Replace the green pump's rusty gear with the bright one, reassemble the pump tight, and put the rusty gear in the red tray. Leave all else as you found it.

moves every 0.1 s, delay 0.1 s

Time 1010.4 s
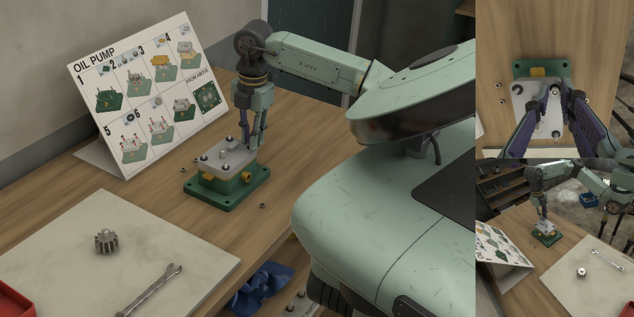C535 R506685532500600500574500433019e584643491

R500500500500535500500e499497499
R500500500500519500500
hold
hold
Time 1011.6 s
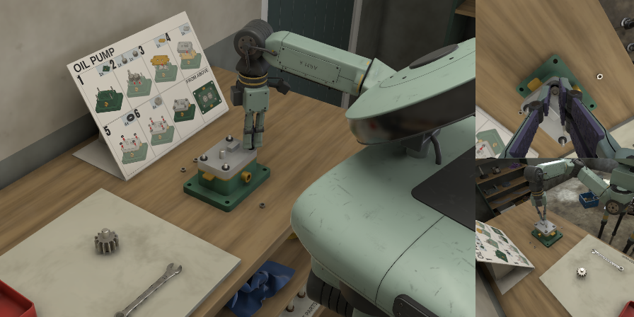C535 R506685532500600500526500404012e584642490

hold
R500500500
R500500500500496500500
R500500500500478500500e499510506
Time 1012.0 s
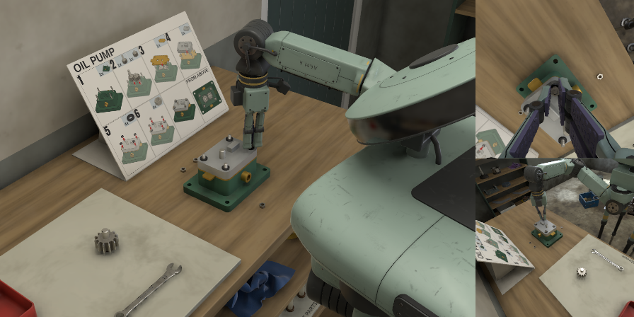C535 R506685532500600500527500404011e584642490

R500500500500458500500
R500500500500447500500
R500500500500445500500
R500500500500444500500
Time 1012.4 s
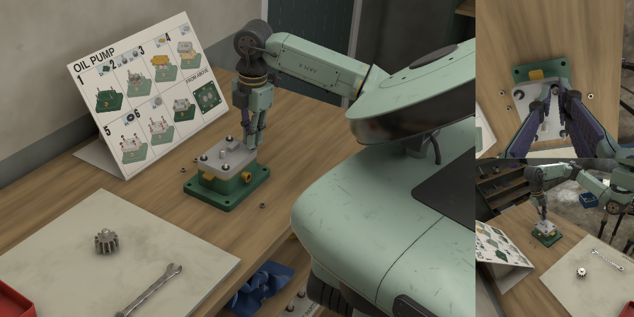C535 R506685532500600500578500437011e584647493

R500500500500445500500e499510505
R500500500500445500500e499503502
R500500500500446500500e500502501
R500500500500444500500e500498499
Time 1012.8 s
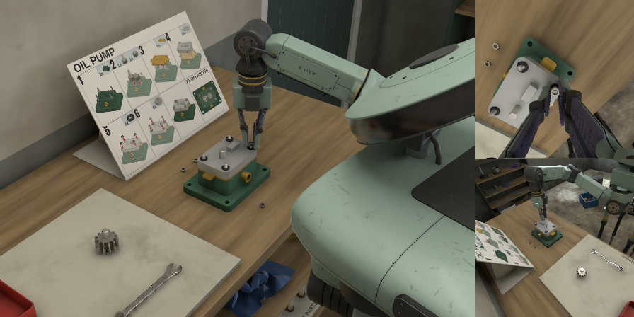C535 R506685532500600500599500512011e583652495

R500500500500444500500
R500500500500446500500e501499499
R500500500500447500500e501499499
R500500500500459500500
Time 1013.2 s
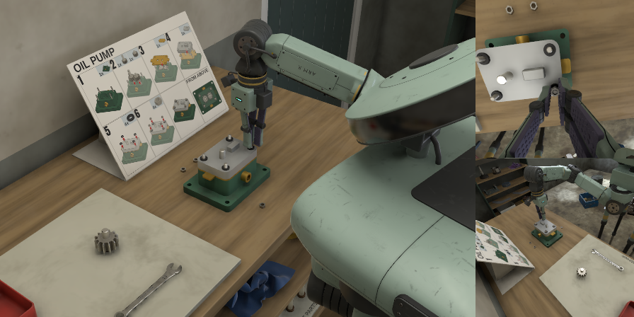C535 R506685532500600500560500580011e583652495

R500499500500471500500e500500500
R500499500500485500500e501492496
R500498500e501489495
Re501493496
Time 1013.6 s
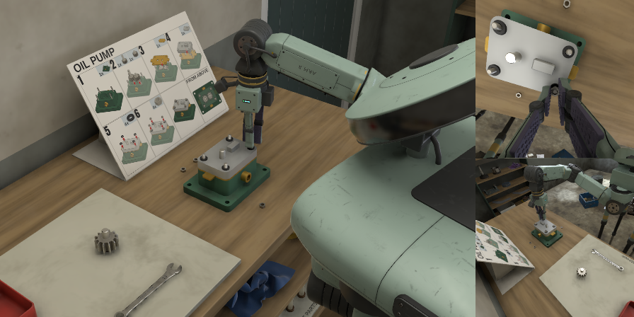C535 R506685532500600500528500596011e583651495

hold
hold
hold
R500495500
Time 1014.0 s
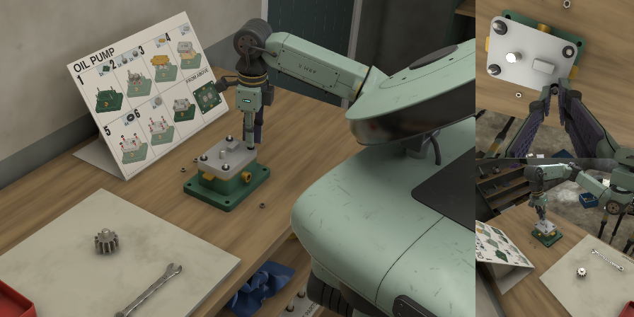C535 R506684532500600500528500596011e583649494

R500490499
R502489497
R505490494
R510493489
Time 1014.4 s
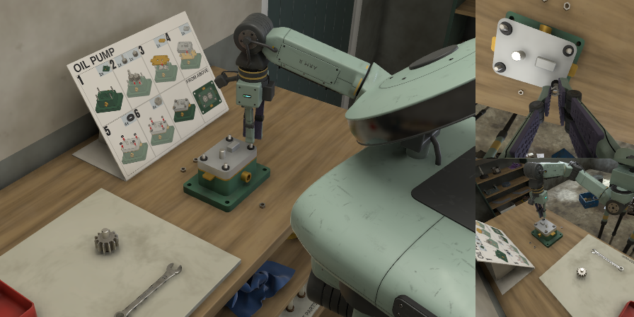C535 R506681531500600500528500596011e583648493

R515495482
R521498474
R525503469
R523519471
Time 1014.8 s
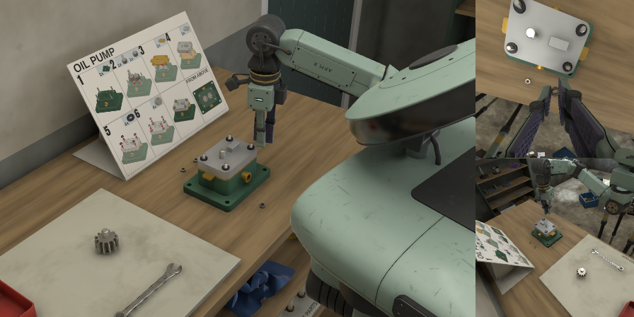C535 R513679522500600501529499596011e590647489

R518535478
R511545488
R504546496
R500540499
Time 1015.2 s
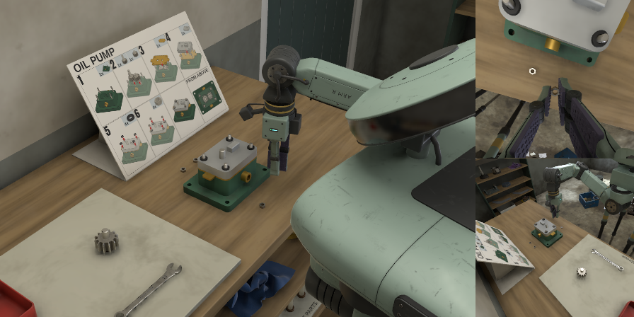C535 R520694514500600500529499596011e601654484

R499534500
R500524500
R500517500
R500509500
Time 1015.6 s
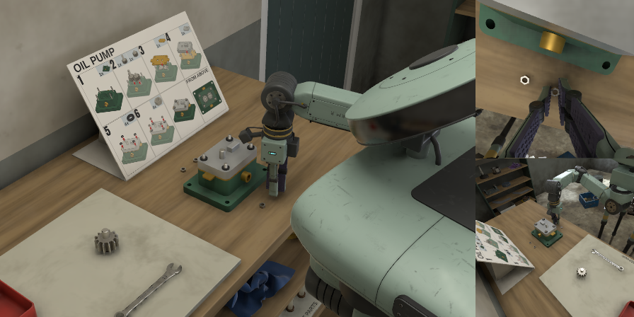C535 R520707514500600500528500596011e603661485

R500503500
hold
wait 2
R500500500500500500511
hold
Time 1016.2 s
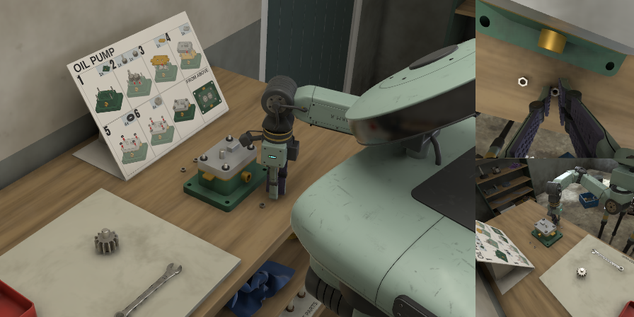C535 R520708514500600500529500596011e604662485

hold
hold
hold
hold
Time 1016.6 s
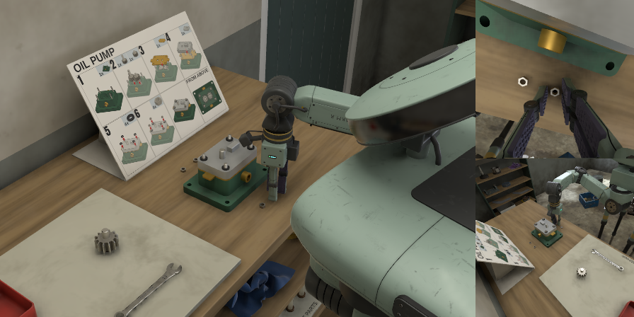C535 R520709514500600500529500596022e604662485

R500492500
R500484500
R500475500500500500503
R500468500
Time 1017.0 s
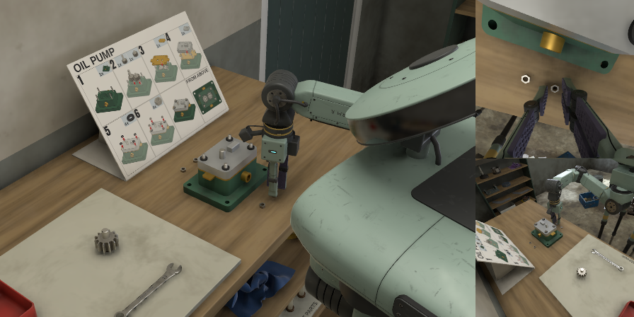C535 R520704514500600500529500596022e603660484

R499460501
R497456504
R489460513
R480467524
